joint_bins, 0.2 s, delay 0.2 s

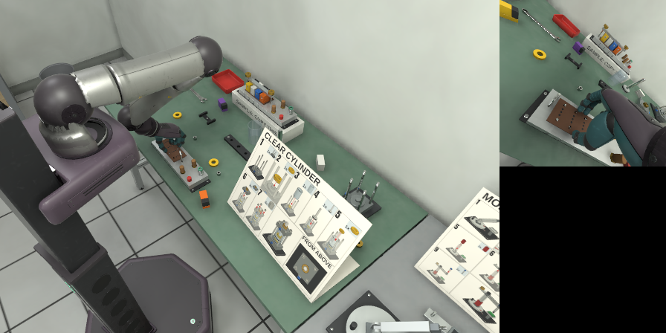R joints 15 94 36 117 28 -77 -33, 387 118 46, 0 -1 -100, 96 -27 1, 38, tips 14 20 124, 24 72 125, 6 74 126, -10 42 56, -22 41 51. Torso joints 900. Base. Camera -189 -688 1009, 52 40 -75, 61 -79 0

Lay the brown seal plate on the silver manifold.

128 128 128 128 128 128 128 61 128 128 128 128 128 128 128 128 128 128 128 128 128 128 128 128 128 128 128
